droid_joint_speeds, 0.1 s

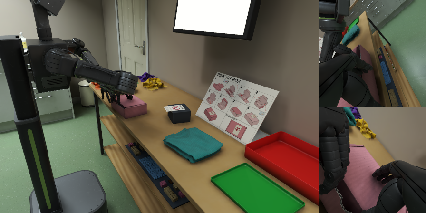R joints 71 33 -106 124 12 -69 87, 435 -11 836, 17 7 -98, 91 38 18, 76, tips 12 -2 104, 18 86 105, 3 87 105, -11 87 102, -23 86 87. L joints 88 53 -123 128 60 -23 7, 352 83 830, 3 -7 -100, -20 98 -7, 81, tips 13 12 103, 17 -87 105, 3 -91 104, -10 -94 100, -24 -89 85. Torso joints 703. Base. Camera -46 -1290 1379, 46 79 -40, 86 -51 0

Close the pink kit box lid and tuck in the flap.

[0.00, 0.00, 0.00, -0.01, 0.01, 0.01, 0.00, 0.05, 0.000, 0.000, 0.000, 0.000, 0.000, 0.000, 0.000, 0.000, 0.000, 0.000, 0.000, 0.000, 0.000, 0.000, 0.000, -0.02, 0.01, 0.00, 0.01, -0.02, 0.00, 0.01, 0.01, 0.000, 0.000, 0.000, 0.000, 0.000, 0.000, 0.000, 0.000, 0.000, -0.001, 0.016, 0.013, 0.000, 0.000, 0.000, -0.001, 0.000, 0.000, 0.00]
